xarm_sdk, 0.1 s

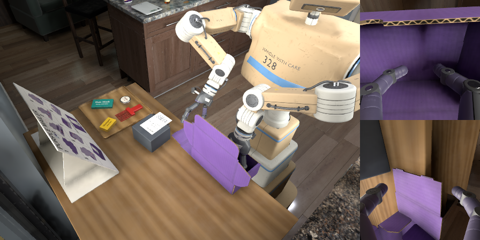R 396 -194 29, 64 3 -77, -77 6 -64, 100, tips 0 -59 146, 0 58 147. L 447 75 37, 24 0 -97, 1 100 0, 39, tips 0 29 146, 0 -27 147. Base. Camera 944 376 830, -46 -54 -71, -77 64 1
right.set_servo_cartesian([396.2, -194.3, 28.9, -140.3, 3.5, -91.9])
right.set_gripper_position(675)
right.move_thumb(0.0, -58.6, 146.1)
right.move_index(0.0, 58.2, 146.5)
left.set_servo_cartesian([446.9, 74.8, 37.3, 179.7, 13.9, 179.4])
left.set_gripper_position(265)
left.move_thumb(0.0, 28.8, 146.4)
left.move_index(0.0, -27.1, 146.6)
base.move(0.0, 0.0, 0.0)

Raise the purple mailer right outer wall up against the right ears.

right.set_servo_cartesian([395.9, -194.5, 29.1, -140.3, 3.6, -91.9])
right.set_gripper_position(673)
right.move_thumb(0.0, -58.7, 146.1)
right.move_index(0.0, 57.6, 147.0)
left.set_servo_cartesian([446.3, 74.6, 22.9, 179.7, 13.8, 179.4])
left.set_gripper_position(266)
left.move_thumb(0.0, 28.8, 146.5)
left.move_index(0.0, -27.7, 146.8)
